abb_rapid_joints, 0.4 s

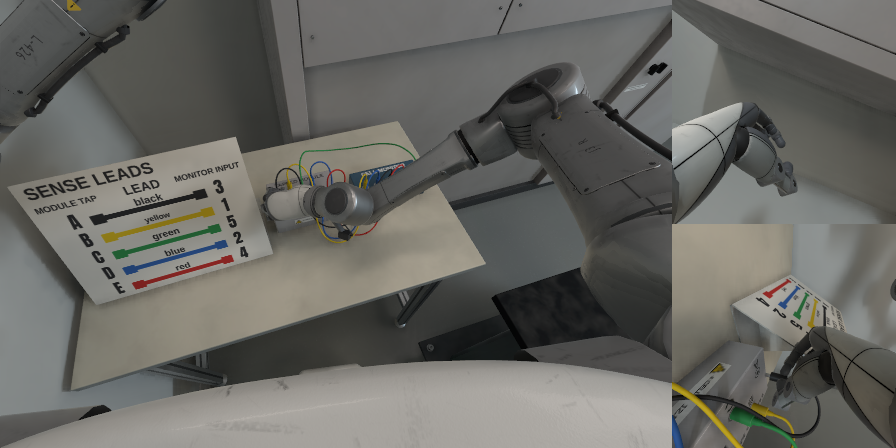R joints 72 34 -113 100 -39 -34 56, 578 77 113, 81 20 -55, -24 97 0, 0, tips 18 40 122, 20 61 123, 7 49 67, -11 47 60. L joints 65 47 -38 119 11 -103 33, 704 250 549, 51 50 -70, -85 18 -49, 13, tips 16 -30 122, 18 -71 124, 6 -47 80, -11 -44 71. Torso joints 863. Base. Head -7 58. Camera 125 -7 697, 52 -6 -85, -12 -99 0
T_ROB_R: MoveAbsJ [72.0,33.8,-113.3,100.3,-38.8,-33.8,56.4], vmax, fine, tool0;
T_ROB_R: g_MoveTo 0.0;
T_ROB_R: Set_thumb [17.9,39.6,121.7];
T_ROB_R: Set_index [19.8,61.4,122.8];
T_ROB_R: Set_middle [7.1,48.7,67.5];
T_ROB_R: Set_ring [-11.1,47.0,60.1];
T_ROB_L: MoveAbsJ [64.6,46.7,-38.4,119.0,10.7,-103.0,33.4], vmax, fine, tool0;
T_ROB_L: g_MoveTo 13.4;
T_ROB_L: Set_thumb [16.2,-29.5,122.0];
T_ROB_L: Set_index [18.2,-71.2,123.6];
T_ROB_L: Set_middle [6.3,-47.0,80.2];
T_ROB_L: Set_ring [-10.7,-43.6,71.1];
Set_torso [863.1];
Set_base [0.0,0.0,0.0];
Set_head [-6.7,58.0];

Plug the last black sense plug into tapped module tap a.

T_ROB_R: MoveAbsJ [70.5,34.0,-112.2,99.6,-40.9,-33.6,57.0], vmax, fine, tool0;
T_ROB_R: Set_thumb [19.9,50.6,116.9];
T_ROB_R: Set_index [21.2,51.5,117.9];
T_ROB_R: Set_middle [7.1,48.7,66.9];
T_ROB_R: Set_ring [-11.1,46.9,60.2];
T_ROB_L: g_MoveTo 13.5;
T_ROB_L: Set_thumb [16.4,-28.9,122.0];
T_ROB_L: Set_index [18.1,-71.1,123.6];
T_ROB_L: Set_middle [6.7,-47.1,80.0];
T_ROB_L: Set_ring [-10.8,-44.2,70.7];
Set_base [0.0,0.1,0.0];
Set_head [-6.6,58.0];
